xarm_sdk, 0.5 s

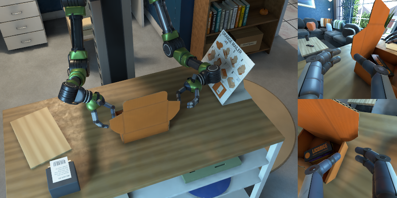R 695 -222 126, 53 38 -76, 46 -88 -12, 34, tips 0 -25 144, 12 27 146, -12 26 146. L 726 142 153, 70 -70 -16, -70 -71 0, 31, tips 0 24 145, 12 -24 146, -12 -24 147. Base. Camera 1705 -360 1241, -68 22 -70, 33 94 -2
right.set_servo_cartesian([694.8, -222.3, 126.4, -170.8, -39.7, 21.8])
right.set_gripper_position(232)
right.move_thumb(0.0, -25.0, 144.1)
right.move_index(11.5, 26.7, 145.8)
right.move_middle(-11.5, 26.3, 145.9)
left.set_servo_cartesian([725.9, 142.1, 153.1, 178.6, -81.0, -43.3])
left.set_gripper_position(209)
left.move_thumb(0.0, 24.4, 145.4)
left.move_index(11.5, -24.0, 146.3)
left.move_middle(-11.5, -23.5, 146.5)
base.move(0.0, 0.0, 0.0)

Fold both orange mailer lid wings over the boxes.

right.set_servo_cartesian([730.6, -264.4, 153.4, -179.9, -80.8, 45.7])
right.set_gripper_position(132)
right.move_thumb(0.0, -15.3, 141.9)
right.move_index(11.5, 18.2, 144.2)
right.move_middle(-11.5, 16.8, 144.3)
left.set_servo_cartesian([726.6, 142.0, 153.4, 178.8, -81.0, -43.5])
left.set_gripper_position(208)
left.move_thumb(0.0, 24.0, 145.3)
left.move_index(11.5, -23.7, 146.2)
left.move_middle(-11.5, -23.1, 146.4)
